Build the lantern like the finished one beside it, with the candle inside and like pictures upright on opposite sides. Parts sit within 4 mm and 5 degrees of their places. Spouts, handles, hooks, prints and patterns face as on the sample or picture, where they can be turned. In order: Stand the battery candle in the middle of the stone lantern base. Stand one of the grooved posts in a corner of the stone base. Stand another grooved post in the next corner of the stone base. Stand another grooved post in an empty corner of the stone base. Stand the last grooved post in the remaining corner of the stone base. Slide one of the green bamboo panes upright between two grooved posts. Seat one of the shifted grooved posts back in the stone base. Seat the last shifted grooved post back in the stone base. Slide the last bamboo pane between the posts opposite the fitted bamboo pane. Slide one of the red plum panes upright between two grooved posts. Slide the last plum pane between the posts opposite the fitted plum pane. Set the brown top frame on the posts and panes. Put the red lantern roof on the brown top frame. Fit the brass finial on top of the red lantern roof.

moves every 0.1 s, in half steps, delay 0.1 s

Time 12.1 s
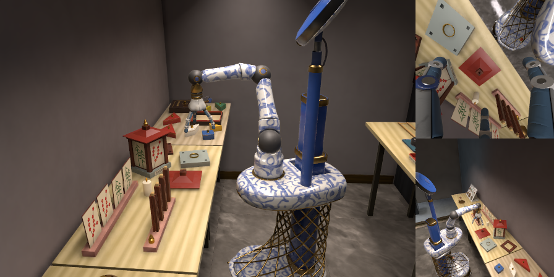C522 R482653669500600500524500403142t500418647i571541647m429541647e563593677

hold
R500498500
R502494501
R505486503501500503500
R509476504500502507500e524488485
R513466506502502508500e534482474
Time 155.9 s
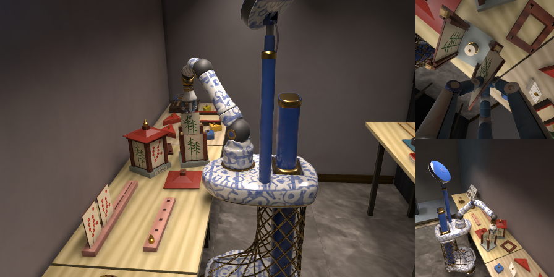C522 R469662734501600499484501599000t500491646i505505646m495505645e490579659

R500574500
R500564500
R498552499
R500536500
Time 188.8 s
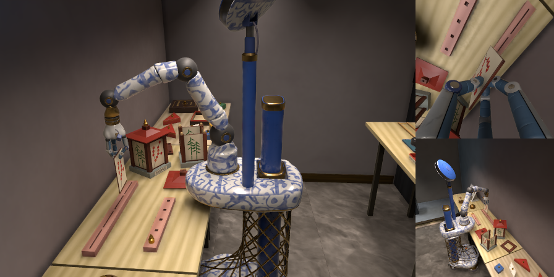C522 R398652587499600500400499506000t500490646i505504645m495504646e476566600

R540474599501496498500
R540474599501496498500
R539474597501496498500
R539474597501496498500
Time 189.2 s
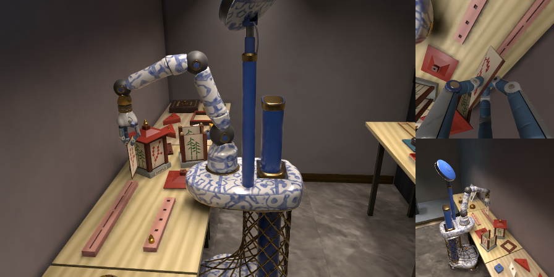C522 R408646608500600500400500502000t500490646i505504645m495504646e486562608

R541474597501496498500
R540472596501496498500
R540474596501496498500
R540474596501496498500
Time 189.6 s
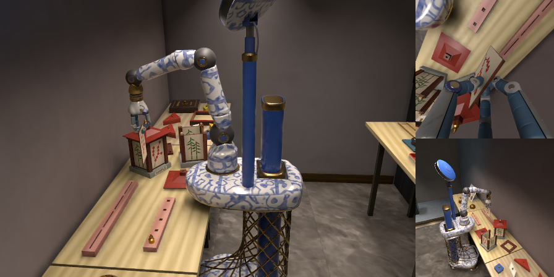C522 R417641629500600499400500499000t500490646i505504645m495504646e494560612

R540474599501496498500
R539474597
R540474596500496500500
R540474596
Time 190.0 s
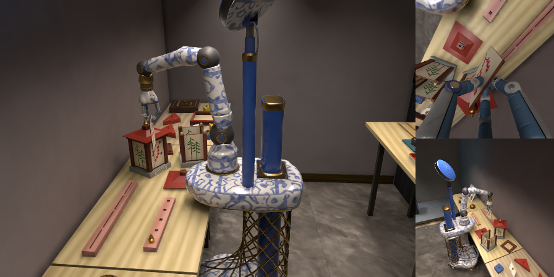C522 R426635650501600499400501496000t500490646i505504645m495504646e498559615

R539474597503496499500
R539474597503496499500
R540474596501496498500
R541474597501496498500
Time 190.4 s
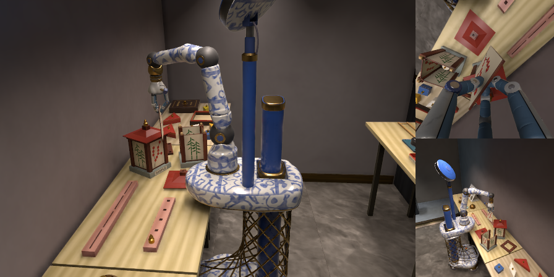C522 R435629671500600499400500493000t500490646i505504645m495504646e496560618

R540474599
R540478599503496499500e457516532
R540482599e456520538
R538490595501496498500
